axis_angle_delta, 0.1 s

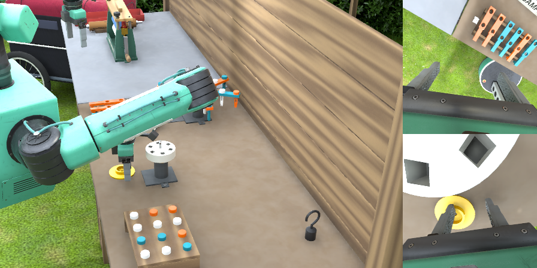R 409 3 27, 2 2 -100, -50 -87 -3, 58. L 498 518 310, 0 0 -100, 0 -100 0, 110. Base. Camera -304 -1392 1038, 51 71 -49, 81 -58 1

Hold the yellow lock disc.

right position: 0.0 0.4 1.5; rotation: -0.93 0.36 0.02 0.9
left position: 0.1 0.0 0.0; rotation: 0.67 -0.74 0.04 0.1
base: 0.0 0.0 0.0
